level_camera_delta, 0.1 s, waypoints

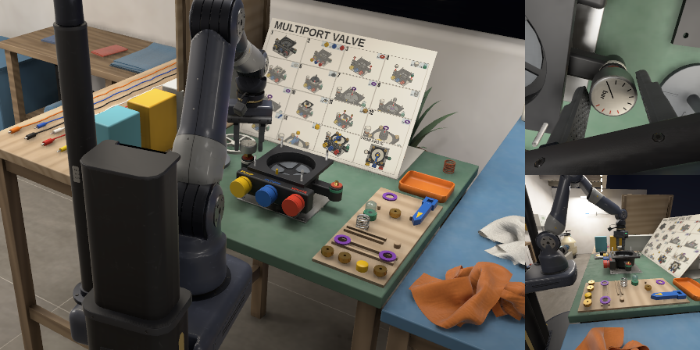R -5 764 1560, 0 100 0, -100 0 -1, 49. Base. Camera 870, 2 48 88, 100 -4 0

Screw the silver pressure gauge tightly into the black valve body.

R500499501500429500500 B500500500
